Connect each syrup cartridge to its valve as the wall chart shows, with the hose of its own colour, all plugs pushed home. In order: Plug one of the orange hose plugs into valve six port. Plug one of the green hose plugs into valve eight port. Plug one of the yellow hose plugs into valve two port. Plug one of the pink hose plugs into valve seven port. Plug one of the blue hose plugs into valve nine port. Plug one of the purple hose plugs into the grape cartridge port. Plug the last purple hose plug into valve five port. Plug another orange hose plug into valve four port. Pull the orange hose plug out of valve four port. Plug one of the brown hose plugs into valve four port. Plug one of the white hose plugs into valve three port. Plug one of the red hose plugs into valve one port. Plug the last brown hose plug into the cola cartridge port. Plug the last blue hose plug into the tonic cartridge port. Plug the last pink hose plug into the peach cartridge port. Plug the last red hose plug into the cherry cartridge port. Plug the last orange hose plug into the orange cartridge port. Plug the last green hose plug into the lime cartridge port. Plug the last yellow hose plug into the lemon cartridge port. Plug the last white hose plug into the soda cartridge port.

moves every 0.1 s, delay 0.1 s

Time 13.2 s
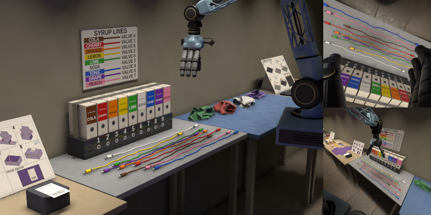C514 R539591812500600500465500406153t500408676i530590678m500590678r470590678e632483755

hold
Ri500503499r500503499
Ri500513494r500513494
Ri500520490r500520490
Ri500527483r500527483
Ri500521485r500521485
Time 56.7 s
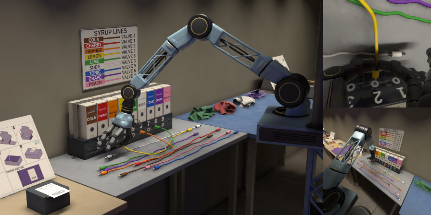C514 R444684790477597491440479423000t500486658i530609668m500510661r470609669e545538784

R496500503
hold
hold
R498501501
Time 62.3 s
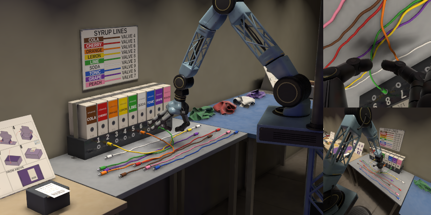C514 R517676831482598512403484483017t500479658i530622659m500519660r470624657e575509788

R554502533500517498500
R554502533500517498500
R554503533500517498500
R553502533500517498500
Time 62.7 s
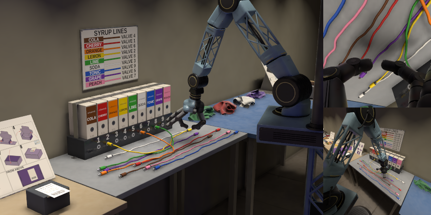C514 R540677845487598516401486508017t500479658i530622659m500519660r470624657e582507793

R554502533500517498500
R554502533499516498500
R554502533499517498500e513502515
R553502534499517498500
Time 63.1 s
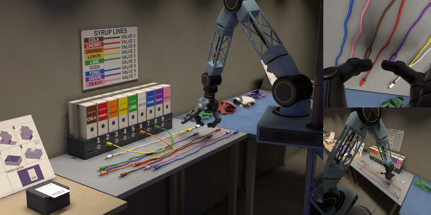C514 R563678859493598517406488533017t500479658i530622659m500519660r470624657e590506800

R553503533500517498500
R554503533500517498500
R549502530499515499500
R538501524499512499500
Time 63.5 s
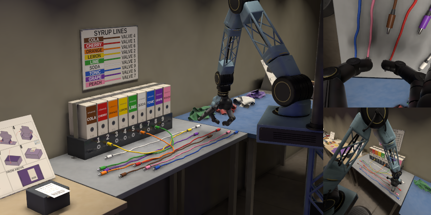C514 R586679873499599517417490555017t500479658i530622659m500519660r470624657e597508808

R525501516500508499500
R511500506
R502500501
hold
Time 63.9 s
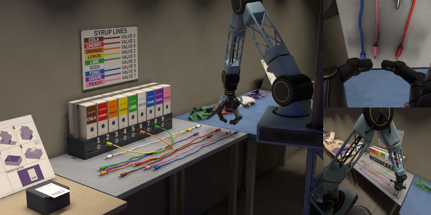C514 R595679878501599516423491563017t500479658i530622659m500519660r470624657e601509813

hold
hold
R496509497498504500500
R493520494495508501500
